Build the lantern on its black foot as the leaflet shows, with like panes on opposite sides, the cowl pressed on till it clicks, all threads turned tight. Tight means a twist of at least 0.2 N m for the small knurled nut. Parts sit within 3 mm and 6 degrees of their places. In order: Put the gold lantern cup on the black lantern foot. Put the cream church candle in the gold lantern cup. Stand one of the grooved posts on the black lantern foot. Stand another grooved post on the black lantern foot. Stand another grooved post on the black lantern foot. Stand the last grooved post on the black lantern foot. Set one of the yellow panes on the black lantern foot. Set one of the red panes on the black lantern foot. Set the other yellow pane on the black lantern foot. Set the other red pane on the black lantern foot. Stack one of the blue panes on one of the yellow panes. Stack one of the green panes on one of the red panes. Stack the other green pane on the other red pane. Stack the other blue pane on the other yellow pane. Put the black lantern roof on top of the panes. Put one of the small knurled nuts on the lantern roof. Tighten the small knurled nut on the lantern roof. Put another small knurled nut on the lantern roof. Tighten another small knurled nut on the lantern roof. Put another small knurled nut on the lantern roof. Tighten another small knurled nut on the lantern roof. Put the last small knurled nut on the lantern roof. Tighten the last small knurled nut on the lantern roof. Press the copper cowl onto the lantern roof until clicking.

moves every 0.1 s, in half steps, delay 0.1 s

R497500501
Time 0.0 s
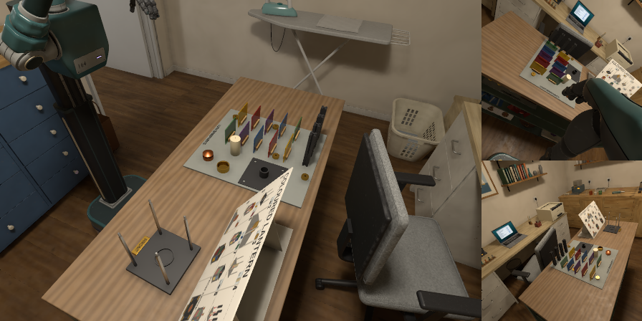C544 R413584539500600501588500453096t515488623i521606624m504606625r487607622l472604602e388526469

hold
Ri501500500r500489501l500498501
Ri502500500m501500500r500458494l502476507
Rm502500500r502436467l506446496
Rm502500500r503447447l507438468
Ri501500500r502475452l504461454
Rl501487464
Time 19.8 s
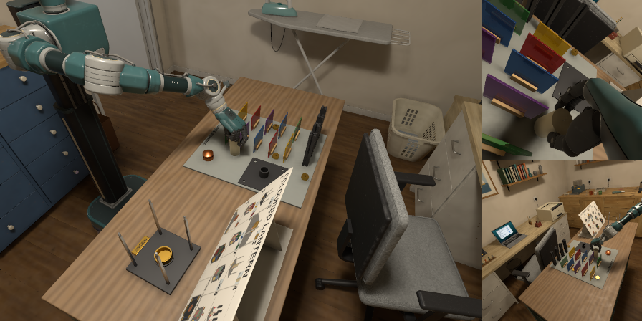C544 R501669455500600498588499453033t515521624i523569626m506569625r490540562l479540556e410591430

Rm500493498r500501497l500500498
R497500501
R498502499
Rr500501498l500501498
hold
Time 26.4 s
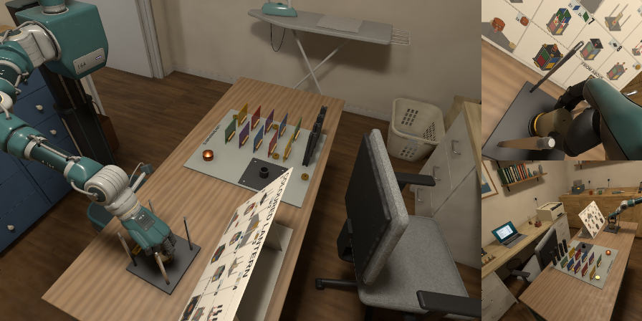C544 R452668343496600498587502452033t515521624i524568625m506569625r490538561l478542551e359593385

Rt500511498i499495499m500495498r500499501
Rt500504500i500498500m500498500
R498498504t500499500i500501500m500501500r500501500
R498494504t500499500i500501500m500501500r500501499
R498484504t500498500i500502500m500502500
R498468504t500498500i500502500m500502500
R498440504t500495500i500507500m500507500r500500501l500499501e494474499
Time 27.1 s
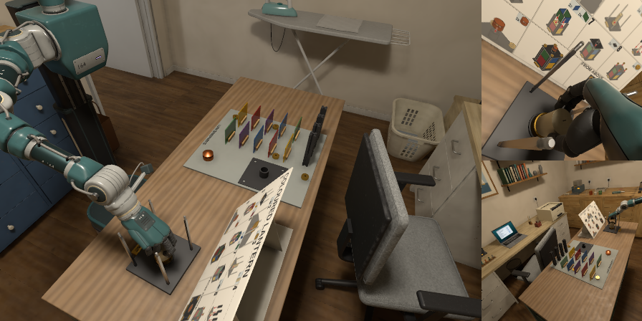C544 R452667343496600498587502452037t515519624i524570625m506571626r490538561l478542551e359592385

R498418504t500494500i500509500m500509500r500500502l500500503e489462499
R498404504t500497500l500499504
R500398504l501497504
R498396504r500501501l501498505
R498396504r500501501
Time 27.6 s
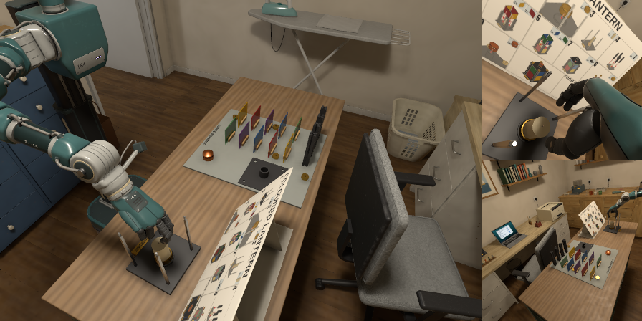C544 R452644343497600498587502451051t515514624i524580625m506580626r491538563l478539556e355581384

R498396504r500501501e501460507
R500396504r500501501l500500502e506458510
R500400504r500501501
R498408504r500501501
R498430504r500501501
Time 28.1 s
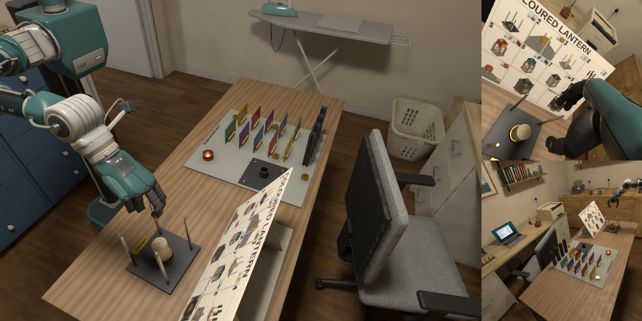C544 R452619344497600498587502451051t515514624i524580625m506580626r491539564l479539559e355573386

R498456504
R498480504r499500501
hold
hold
B501500501
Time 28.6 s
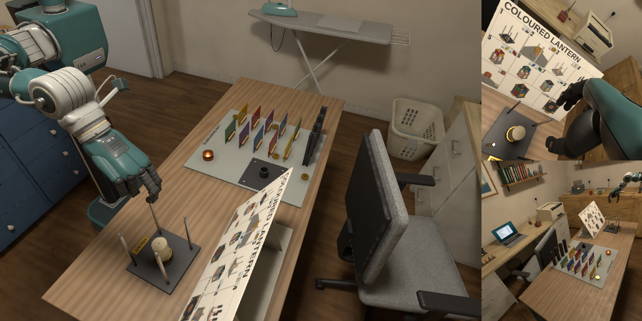C544 R452609344497600498587502451051t515514624i524580625m506580626r490540566l478539560e356569387

B505504510
R501498503 B513510526
B522517544
R511502510497500501500 B529523557
B533526564
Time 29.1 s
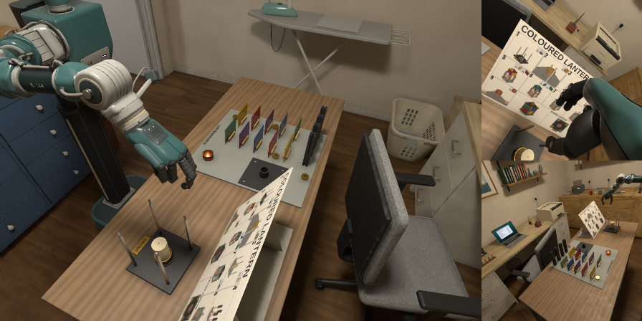C544 R474609356497600498591502459051t515514624i524580625m506580626r490540566l478539560e371569390

R498498504 B533526565
B529523559
B523519547
B515512530
B507505514
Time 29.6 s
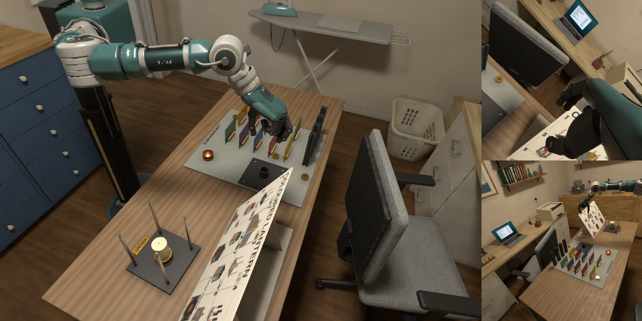C544 R524609393497600496598502479051t515514624i524580625m506580626r490540566l478539560e415569404

B506502511
B514504523
B525509542
B535513558
B540515566
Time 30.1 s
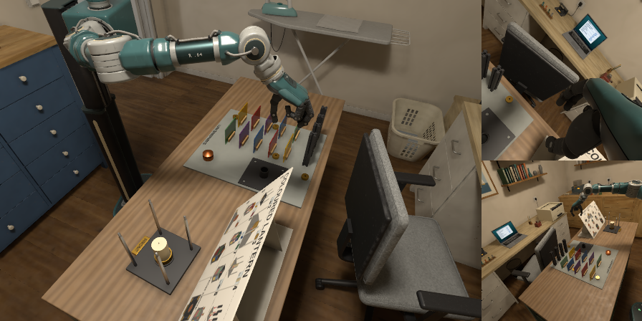C544 R541609409499600497599501489051t515514624i524580625m506580626r490540566l478539560e433569411

B540515565
B535514558
B528511546
B518507531
B507502513
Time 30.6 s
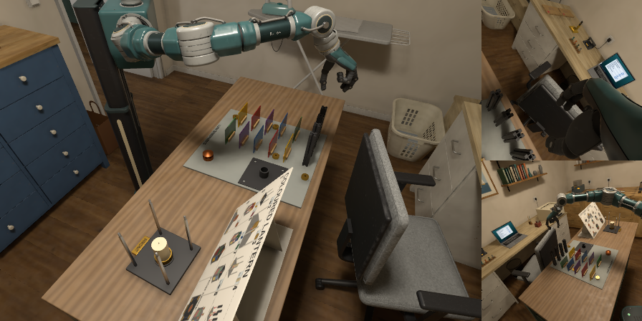C544 R581609455498600496599502510051t515514624i524580625m506580626r490540566l478539560e474569433

hold
hold
hold
hold
hold
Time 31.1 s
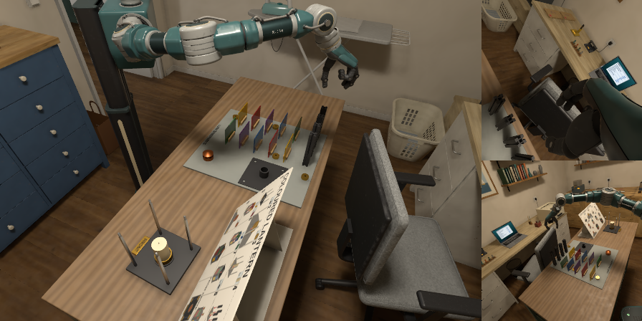C544 R581609456499600496599501511051t515514624i524580625m506580626r490540566l478539560e478569435

hold
hold
hold
R497506507500506500500i500499500m500498500
R496518513501514498500t500506500i499497500m500497499l501500499
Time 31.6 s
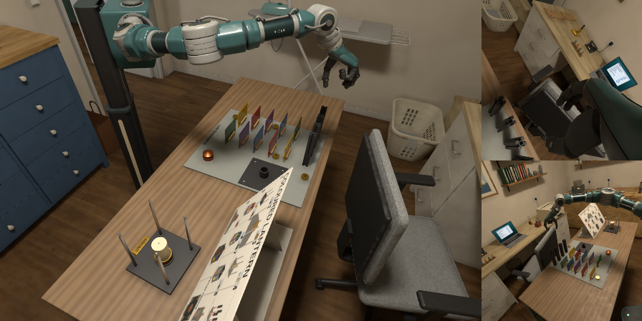C544 R582609456499600496599502510051t515514624i524580625m506580626r490540566l478539560e478569436

R493542523501526498500t500502500i500498500l501500500
R492566531501536498500t500503500i500498500
R493590539501548498500t500509498i500495499m500495499r500501498l500500499
R491600542502552496500t500501500i500499500m500500501r501500500l500499500e524516525
R492594536502544496500t500507499i500496500m500497500r500500499l500500499e525516527
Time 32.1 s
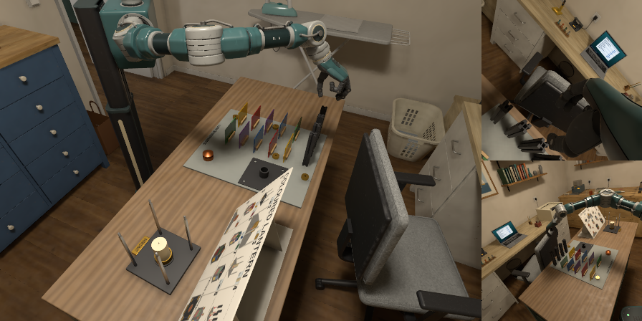C544 R581629465500600498597500475038t515522624i524575625m506575625r490540565l479539559e481572438

R492582525501532498500t500496501i500501501m500500501r500500501l500500501e523520526
R495558515503518499500
R495536506i500501500
R496514503500502500500
hold
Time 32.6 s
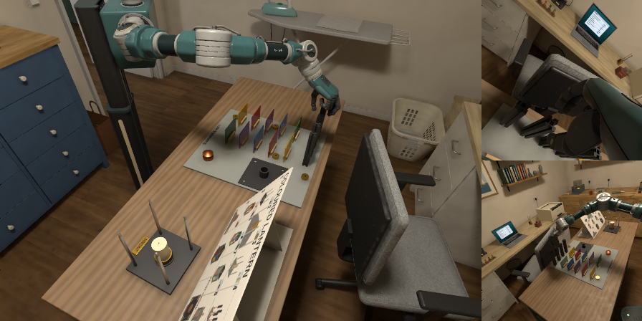C544 R581643468500600499592499460042t515518625i524575626m506575626r490540566l478539560e484575441

hold
hold
hold
Re500518496
R497496501e501540489
R497498501e499546488
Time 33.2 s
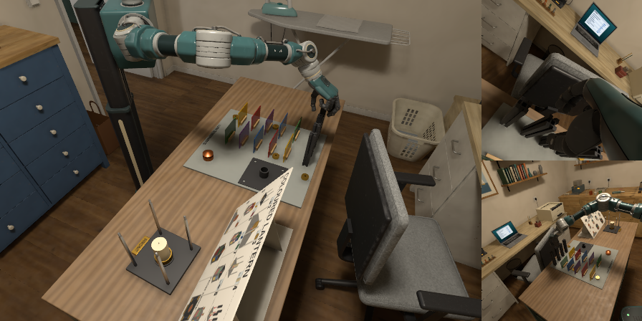C544 R581643468500600499592499460042t515518625i524575625m506575626r490540566l478539560e484577441

Re498548490
R497498501e497548492
R497496501501500498500
hold
hold
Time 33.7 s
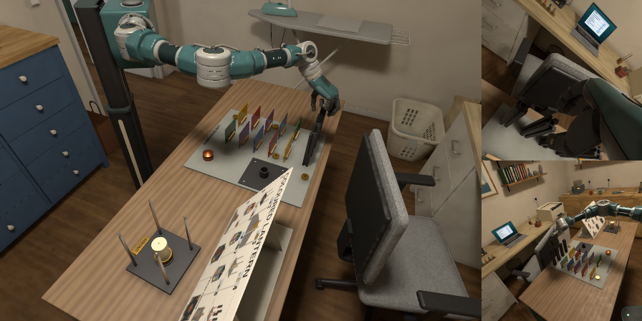C544 R581643468500600499592500460042t515518625i524575625m506575626r490540566l478539560e484587438

R497498501
hold
R497496501
R497496501
R497496501498502499500
hold
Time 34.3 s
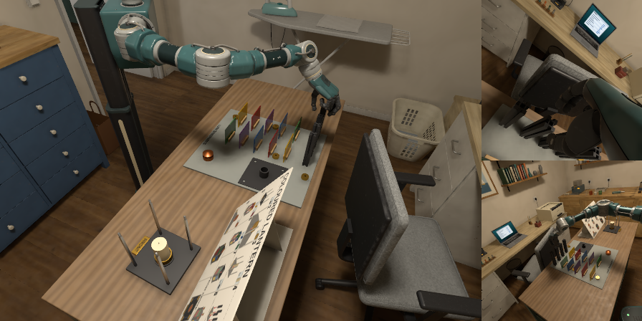C544 R581642468500600499592499460042t515518625i524575625m506575626r490540566l478539560e484587438

hold
R497498501
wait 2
R498508504t500506500i500495500m500495500
R497518505502500501500
R497528505t500506500i500495500m500495500
R498532504t500505500i500495500m500494500
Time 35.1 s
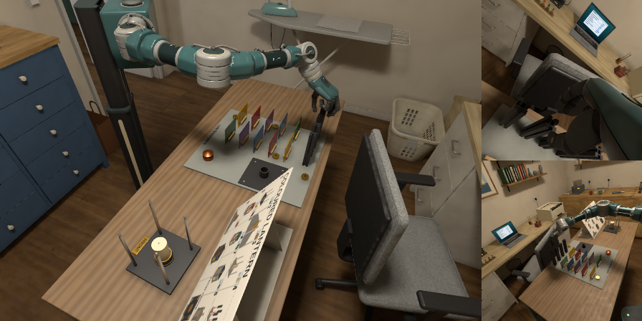C544 R581645468500600499591500459033t515523625i524571625m506571626r490540566l478539560e484589439

R496530503t500504500i500495500m500495500
R496524503t500505500i500495500m500494500
R496512503t500505500i500495500m500494500
Rt499505500i500495500m500494500
Rt499500500i500495500m500499500
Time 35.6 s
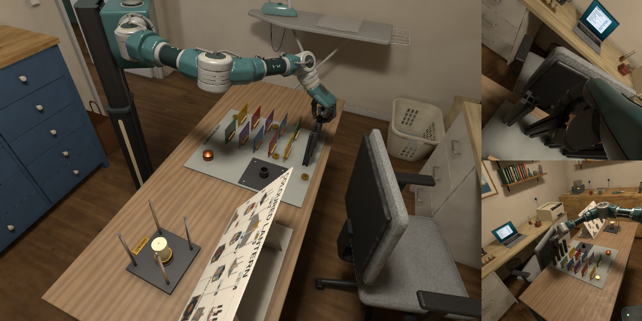C544 R581651468500600499591500459021t516529625i524564626m506564626r490540566l478539560e484591439

Rt500503499i500499500m500498499
Rt501513496i499496498m500494497r500500499l501500498
Rt502523493i498492497m500490496r500500497l501500497
Rt503527490i498488495m500487494
Rr500500497l501500497
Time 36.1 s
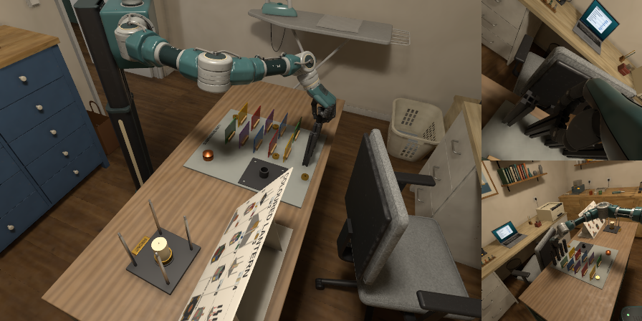C544 R581651468500600499591500459017t515530624i524563625m506562625r490540565l479539558e484591439

Ri498487495r500500497
Ri498487496l501501498
Rr500497500l500500498
hold
hold
Rr500498502
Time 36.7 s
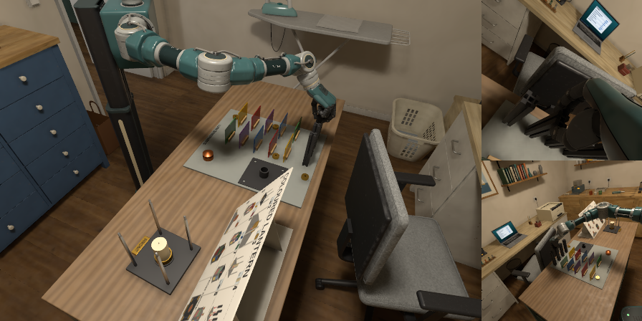C544 R581651468500600499591500459016t516531624i524562625m507562625r490537562l479539554e484591439

hold
Rr500498502
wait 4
R497486501
R497468501
R496440503
R496414503e496466498
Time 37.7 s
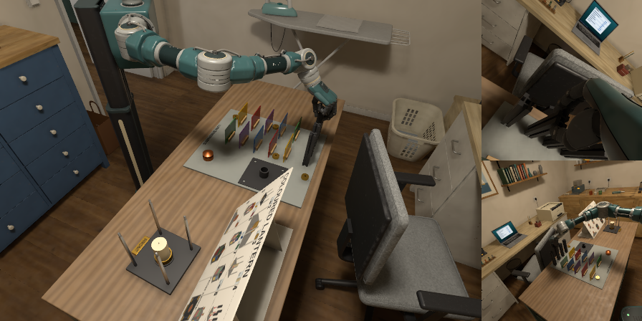C544 R581647468500600499591500459016t516531624i524562625m507562625r490535564l479539554e484590439

R496392500e497456501
R496378500e499452506
R496374500e499452511
R491374496e497452510
R476382482e486460493
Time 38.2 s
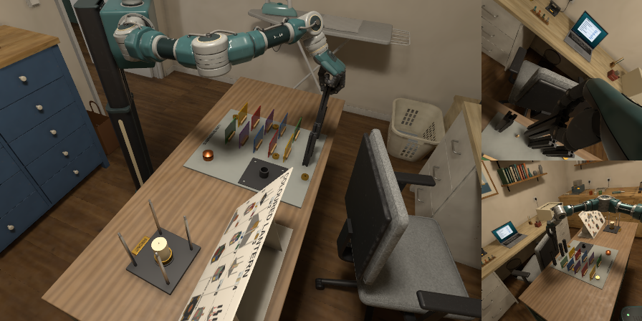C544 R580618468500600500591500459016t516531624i524562625m507562625r490535564l479539554e483579439

R458394462e474464476
R438422439498500499500
R424452423
R415478413
R414494410500502500500
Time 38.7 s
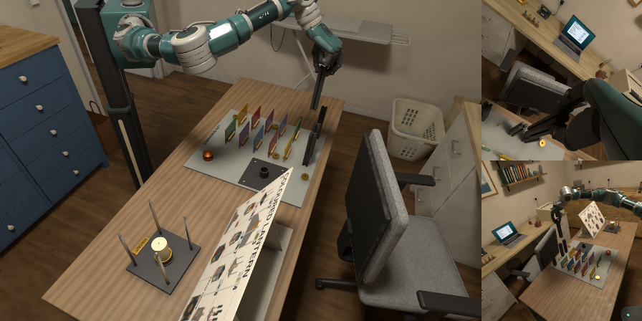C544 R566597453501600499591499459016t516531624i524562625m507562625r490535564l479539554e473572429

R414502412
R413502414e414524439
R413500414
R414502412
R414502410499502502500
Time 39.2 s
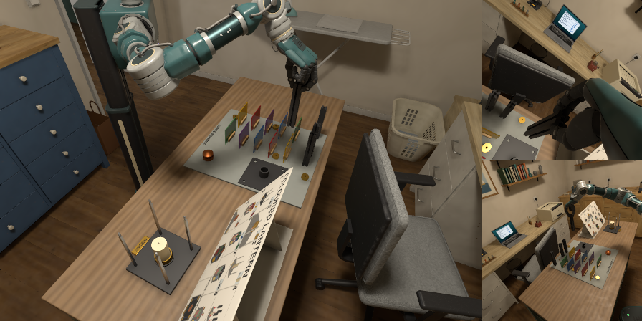C544 R543598429501600500591499458016t516531624i524562625m507562625r490535564l479539554e451579411

R414502412
R414500412
R415500413500502500500
R415500413
R414502412
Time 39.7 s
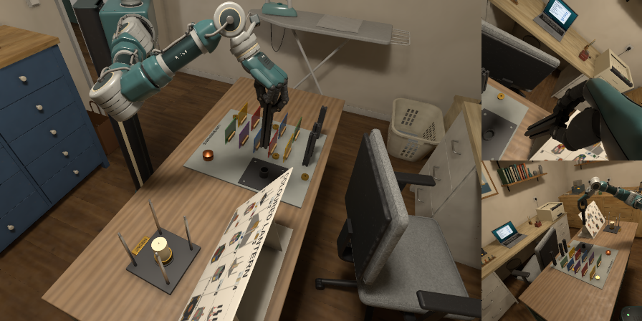C544 R521599405501600500590499457016t516531624i524562625m507562625r490535564l479539554e429589403

R414502412
R414500412e445536500
R414500412500502500500e452540503
R414502412
R414502412
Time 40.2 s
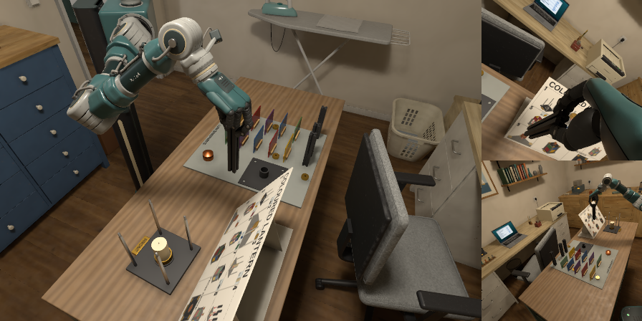C544 R498600380501600500590499456016t516531624i524562625m507562625r490535564l479539554e412600402

R415500413499502502500
R415500413
R416502415
R426510427e488510503
R444520442
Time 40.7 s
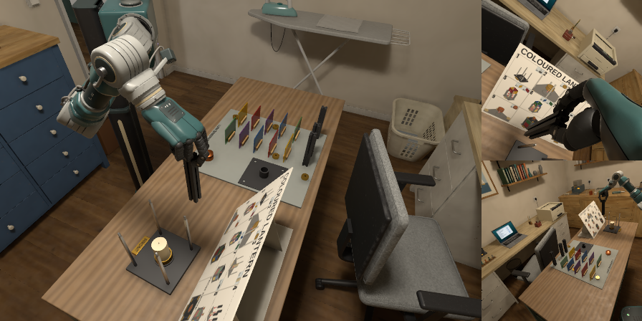C544 R476601357501600501590499456016t516531624i524562625m507562625r490535564l479539554e403604403

R471526468
R491526491
R498514504
R500502504
hold
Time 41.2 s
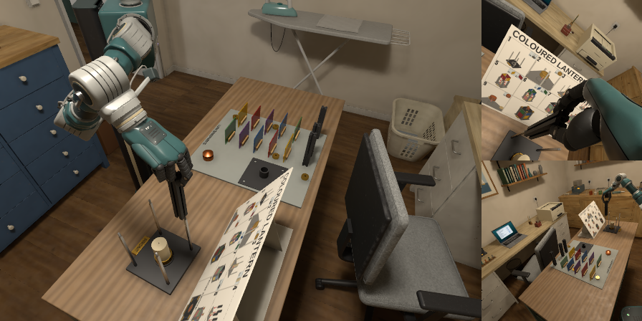C544 R470607350501600500590500456016t516531624i524562625m507562625r490535564l479539554e399607404

hold
hold
R501498503
R503498504
hold
hold
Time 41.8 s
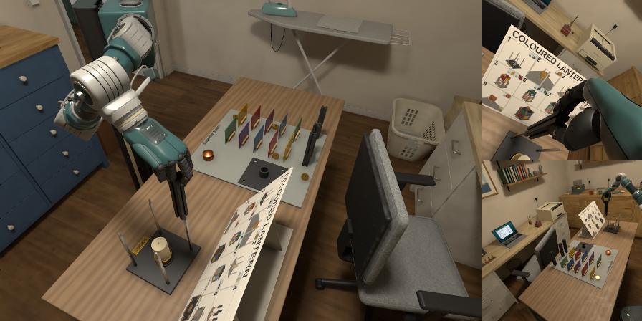C544 R470607350501600500590499456016t516531624i523562625m507562625r490535564l479539554e399607404

hold
R504504506500498500500
R505508507500494500500
R505510507
R502512505500496500500
R500512504
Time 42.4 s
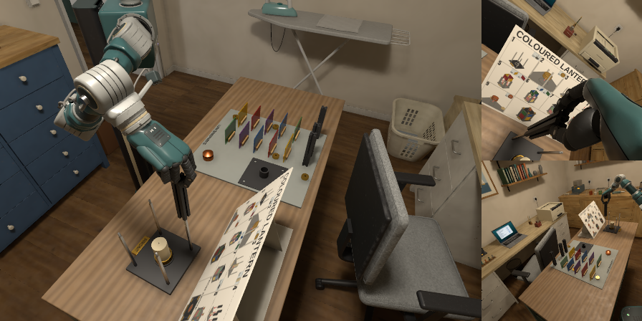C544 R471609351501600500591500458016t516531624i523562625m507562625r490535564l479539554e399607405

R498510504
hold
hold
hold
R501506503501500498500
R499518502
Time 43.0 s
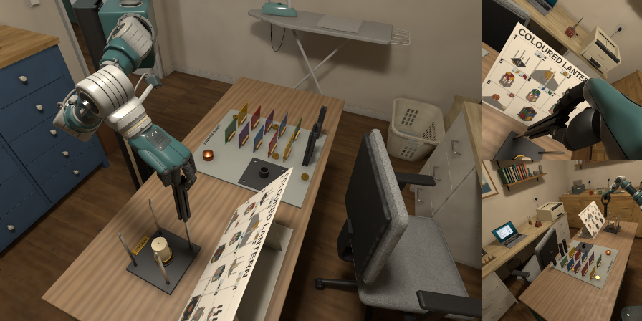C544 R471611351501600500591500459016t516531624i523562625m507562625r490535564l479539554e398608405

R497532501501500498500
R497544501e489524508
R499556502
R499566502
R501572503
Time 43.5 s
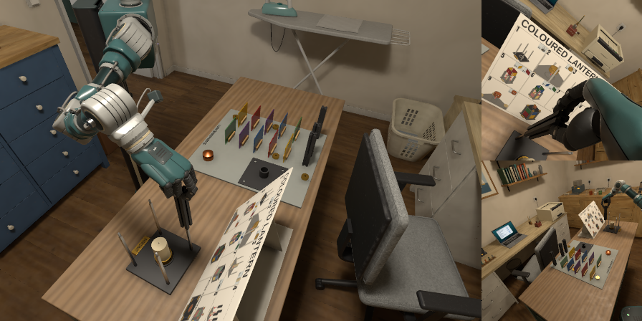C544 R471621351502600501591499459016t516531624i523562625m507562625r490535564l479539554e395613407

R499574502
R498572504501500498500e489530514
R500570504e493532514
R503568504e494526513
R501562503e496520509
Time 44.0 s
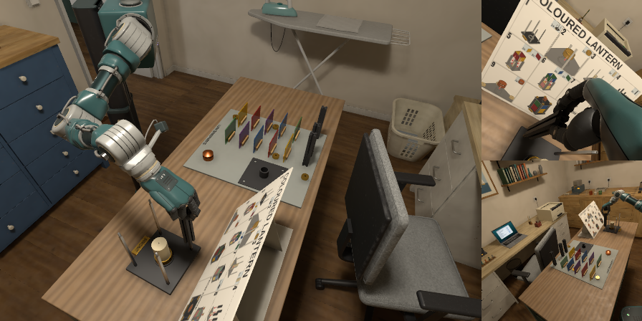C544 R471641351502600501591499459016t516531624i523562625m507562625r490535564l479539554e390620411

R501542503
R501524503
R501510503
hold
hold
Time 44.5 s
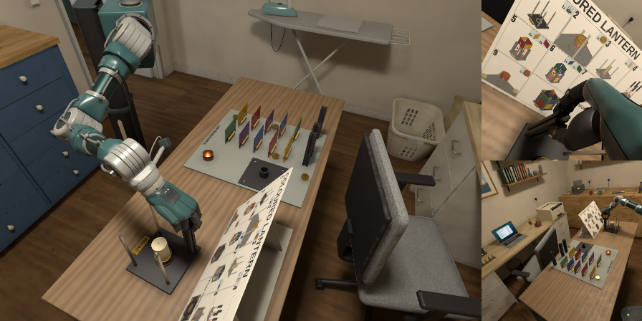C544 R471652351502600501591498459016t516531624i523562625m507562625r490535564l479539554e388624413

Rt501513496i499493498m499494497r500499501
R501500503t499500500i500499500m500499500r500500501
R501498503t500499500i500501500m500501500r500501500
R501496503t500499500i500502500m500502500r500501499
R501486503t500499500i500503500m500503500
R501472503t500498500i500503500m500503500
R500456504t500493500i500508500m500508500r500502501l500500502
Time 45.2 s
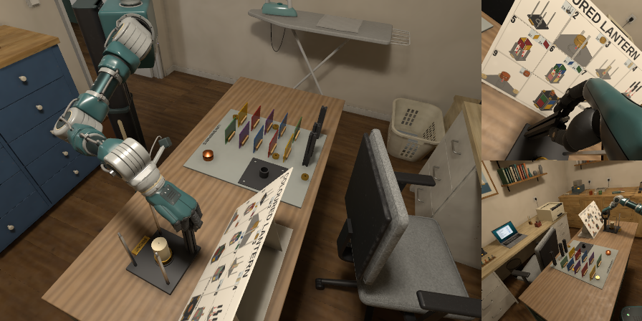C544 R471650351502600501591499459022t515527625i523565626m507564625r490535564l479539554e389623412

R503444508t500489500i500510500m500510500r500503502l500500503
R520442523t500492500m499509500r500503501l500500503e517484488
R542446542r500502502l500500503e524486487
R565466562r500502500e526486488
R583490577499500502500l500500502e528484487
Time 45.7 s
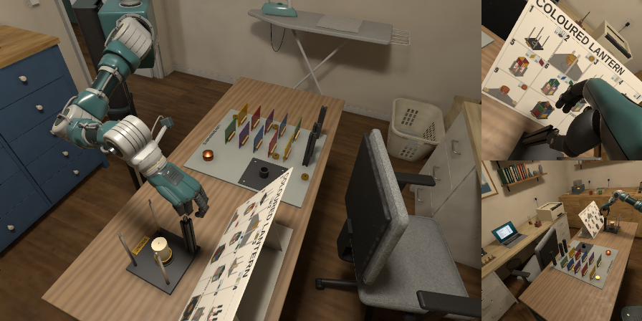C544 R475637355503600501591498459042t515518625i524575626m507575625r490538566l479539557e391619410

R589500583e533486487
R590502585e538482485
R588502584e544474483
R588500584e548468483
R588500584e553460483
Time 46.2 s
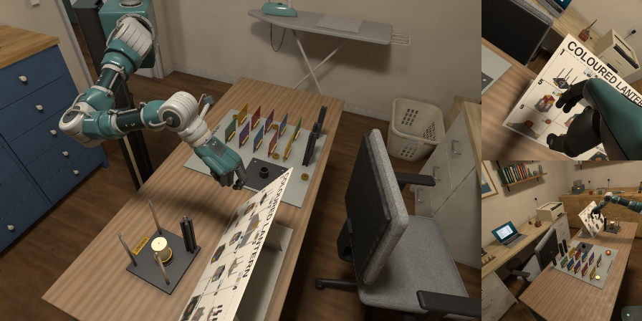C544 R498636376501600501591499459043t515518625i524575626m506576625r490540566l479539559e400614406

R587500586e561456485
R586502584e570450487
R586500584e573442491
R586500584e580434496
R585500585498500499500
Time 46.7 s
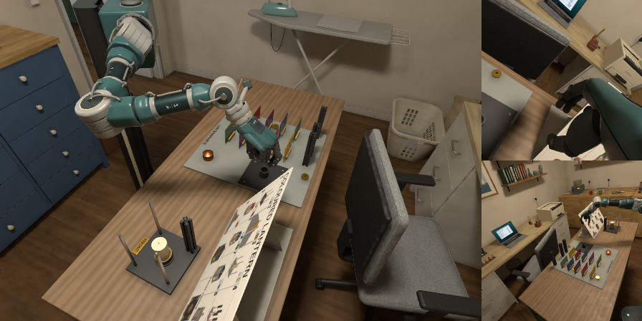C544 R522637398501600500591499459043t515518625i524575626m506576625r490540566l479539559e417601402

R585502585
R585502585500498500500
R584502585
R583500582500500500500e600460541
R585500583e598472549
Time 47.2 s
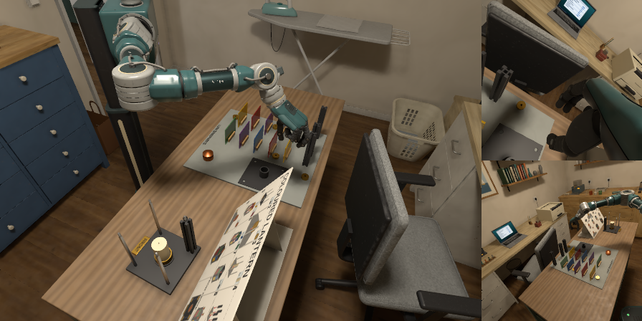C544 R546637420501600499591499459043t515518625i524575626m506576625r490540566l479539559e443583407

R582502584
R572506572
R556514558
R531520533500500500500
R509522513
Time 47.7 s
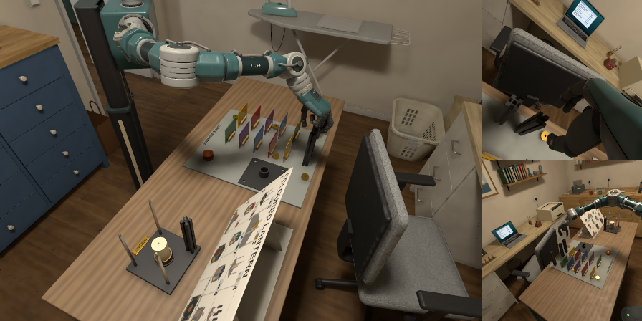C544 R567639439500600499591499459043t515518625i524575626m506576625r490540566l479539559e466578421

R497514501
hold
R496498503
hold
hold
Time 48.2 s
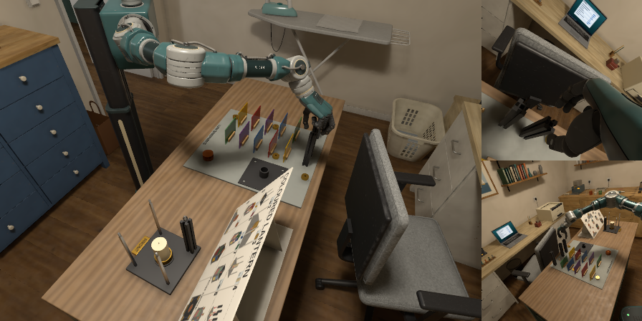C544 R569642440500600499591499459043t515518625i524575626m506576625r490540566l479539559e468579422

hold
R496498500
hold
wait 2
R496506505t500506500i500494500m500495500
R495516506
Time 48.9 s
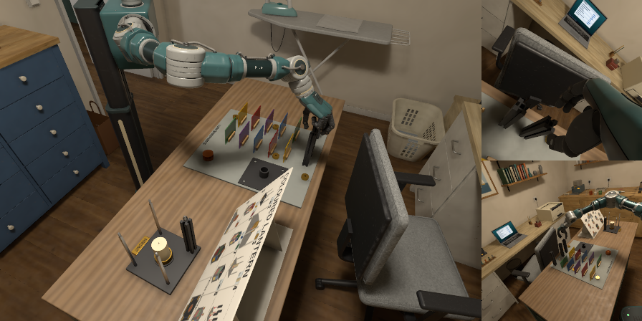C544 R569642440500600499591499459042t515518625i524575626m506575625r490540566l479539559e468579422

R496528505t500506500i500494500m500495500
R496534503t500505500i500494500m500495500
R496530503t500505500i500494500m500495500
R496522503t500505500i500494500m500495500
R498510504t500505500i500494500m500495500
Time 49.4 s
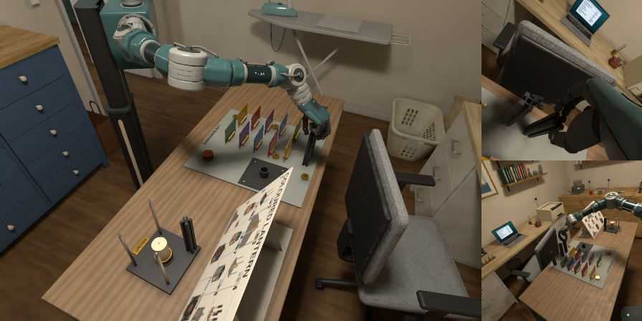C544 R568650441500600499591499459026t515526625i524566626m506568625r490540566l479539559e469581423

Rt499505500i500494500m500495500
Rt499500500i500499500m500495500
Rt500502499i500497499m500499500
Rt501512497i499493498m500496498r500501499l500500499
Rt502523493i498489496m500493496r500500497l500500498
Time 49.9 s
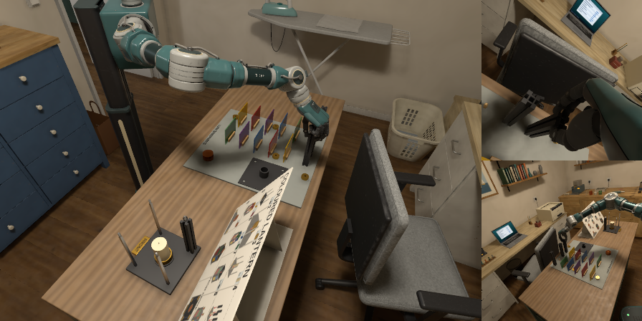C544 R568651441500600499591499459020t515527625i524562626m506562626r490540566l479539559e469582423

Rt503529490i498486495m499489495l501500497
Ri498485495m499489495r500500497
Rr500500497l501501497
hold
Rr500497501
